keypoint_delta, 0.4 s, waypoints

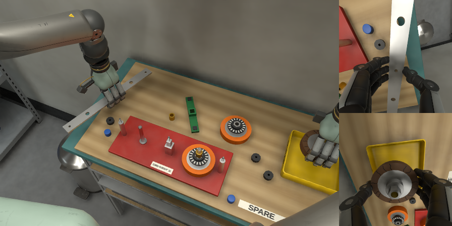R 400 731 394, 0 100 0, -44 0 -90, 94, tips 0 -58 145, 23 48 147, 0 54 146, -23 48 147. L -231 766 616, 0 100 -1, -71 0 71, 26, tips 0 23 145, 23 -20 147, 0 -20 146, -23 -20 146. Base. Camera 838, -3 82 58, 100 4 0

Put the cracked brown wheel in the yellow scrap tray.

R516523497496499488508500513t500536497i500479498m500476499r500478498 L499500500510500489489500510t500473488i500516494m500515494r500515495 B500500500
